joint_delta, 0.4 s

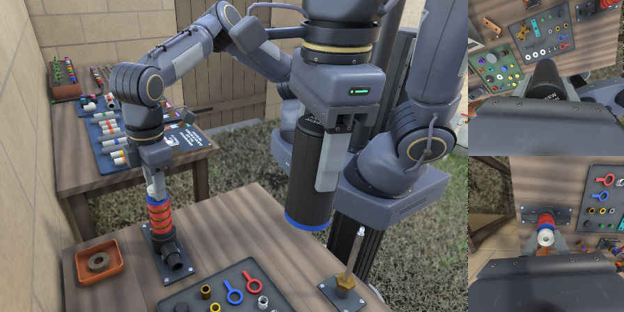R joints -15 61 18 52 -35 80 28, 596 -5 180, 0 0 -100, -14 99 0, 32. L joints -40 23 -54 73 -1 89 146, 469 293 371, 0 0 -100, -38 -93 0, 57. Torso joints 575. Base. Camera 694 496 556, -42 -74 -52, -87 49 0

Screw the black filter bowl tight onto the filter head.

R458492402499580480972468 L500500500499500501500490 B500500500
